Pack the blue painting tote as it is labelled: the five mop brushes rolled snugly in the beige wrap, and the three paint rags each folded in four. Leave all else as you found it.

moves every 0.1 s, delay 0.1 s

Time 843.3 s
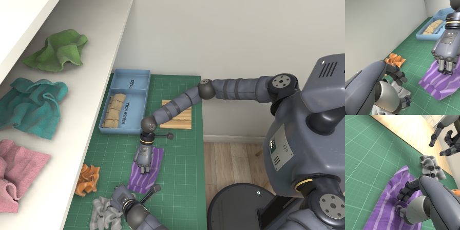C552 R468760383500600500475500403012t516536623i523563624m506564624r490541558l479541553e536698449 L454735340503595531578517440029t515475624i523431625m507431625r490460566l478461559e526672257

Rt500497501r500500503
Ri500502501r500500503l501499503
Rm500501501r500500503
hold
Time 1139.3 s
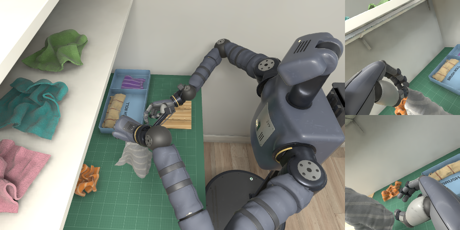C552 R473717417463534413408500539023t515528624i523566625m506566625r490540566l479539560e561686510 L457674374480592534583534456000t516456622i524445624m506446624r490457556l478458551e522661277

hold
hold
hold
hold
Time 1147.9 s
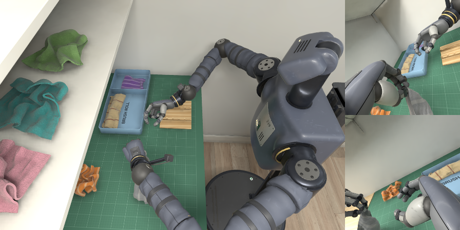C552 R473718417463534413408500539023t515528624i523566625m506566625r490540566l479539560e561686510 L462717379495592538538537415000t516456622i524445624m506446624r490457556l478458551e521670279

L480494499499504500500
L481494498499504500500
L481494498499504500500
L480494499499504500500
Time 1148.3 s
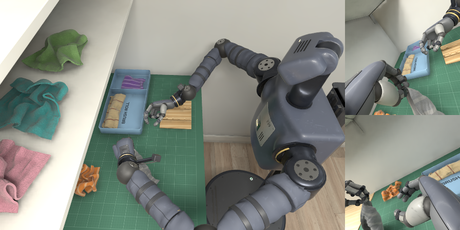C552 R473718417463534413408500539023t515528624i523566625m506566625r490540566l479539560e561686510 L453714378498593537533535412000t516456622i524445624m506446624r490457556l478458551e517673285

L480494499499504500500
L487496499
Le497495504
hold
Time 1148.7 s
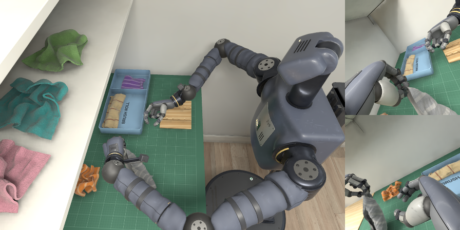C552 R473718417463534413408500539023t515528624i523566625m506566625r490540566l479539560e561686510 L446712378500593536528534410000t516456622i524445624m506446624r490457556l478458551e514674292

hold
hold
hold
hold
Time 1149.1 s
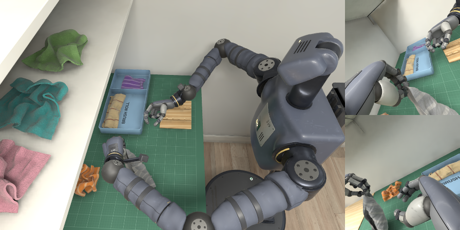C552 R473717417463534413408500539023t515528624i523566625m506566625r490540566l479539560e561686510 L446712378500593536528534410000t516456622i524445624m506446624r490457556l478458551e514673292

hold
hold
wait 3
L502493498500497499500
L504486497501494499500
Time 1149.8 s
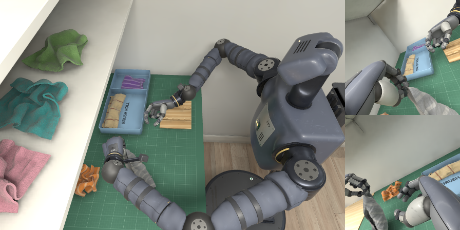C552 R473718417463534413408500539023t515528624i523566625m506566625r490540566l479539560e561686510 L446712378500593536529534410000t516456622i524445624m506446624r490457556l478458551e514673292

L504482497501492500500
L505482497500492499500
L505483497500492499500
L504484497501492499500
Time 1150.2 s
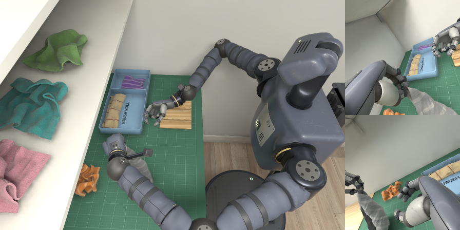C552 R473717417463534413408500539023t515528624i523566625m506566625r490540566l479539560e561686510 L448705376497593536539534415000t516456622i524445624m506446624r490457556l478458551e516668287

L504483497501492499500
L504482496501492499500
L504483496500491499500e507478491
L504484497500491499500e507475493
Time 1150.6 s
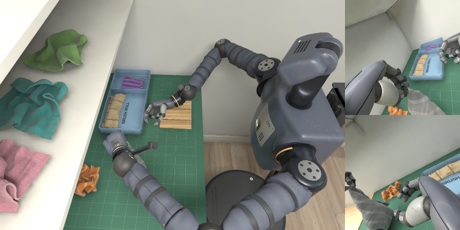C552 R473718417463534413408500539023t515528624i523566625m506566625r490540566l479539560e561686510 L449697375493593537550535421000t516456622i524445624m506446624r490457556l478458551e518661282

L505484498501492499500
L505485497501492499500
L504486497500491499500
L504489498500491499500
